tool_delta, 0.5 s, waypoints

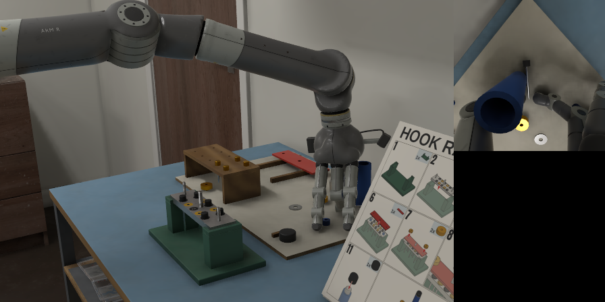R 223 529 1235, 11 99 -4, -37 1 -93, 11, tips 0 -19 158, 30 125 157, 0 16 160, -30 125 156. Base. Camera 540, -2 31 95, 100 5 0

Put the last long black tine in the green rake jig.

R499500502500500500489t500507500i500499501m500493500r500500501 B500500500
